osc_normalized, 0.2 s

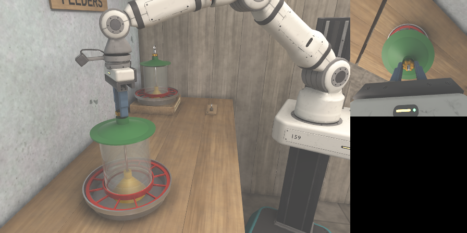R 576 -452 1062, 0 -2 -100, -46 -89 1, 31. Base. Camera 1032 21 1296, -78 -51 -37, -54 84 -1

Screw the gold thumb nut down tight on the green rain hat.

[0.000, 0.000, 0.000, -0.001, 0.010, 0.063, 0.20, 0.000, 0.000, 0.000]
